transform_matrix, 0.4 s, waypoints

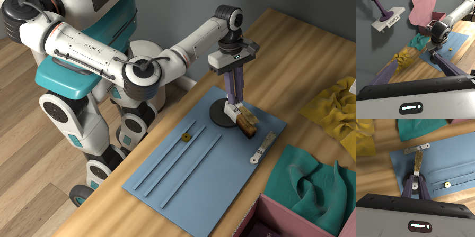R 510 27 112, 25 -15 -96, -51 -86 0, 17. L 438 252 387, 62 -51 -60, -73 -65 -21, 128. Camera 728 -759 1041, -29 54 -79, 89 46 0
right matrix: 0.821 -0.513 0.251 0.510 -0.492 -0.858 -0.148 0.027 0.291 -0.002 -0.957 0.112; gripper: 0.017
left matrix: 0.284 -0.732 0.620 0.438 -0.565 -0.650 -0.509 0.252 0.775 -0.205 -0.598 0.387; gripper: 0.128

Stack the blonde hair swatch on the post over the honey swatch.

right matrix: 0.821 -0.513 0.251 0.509 -0.491 -0.858 -0.148 0.026 0.291 -0.002 -0.957 0.110; gripper: 0.000
left matrix: 0.284 -0.732 0.619 0.438 -0.565 -0.649 -0.509 0.252 0.775 -0.205 -0.598 0.387
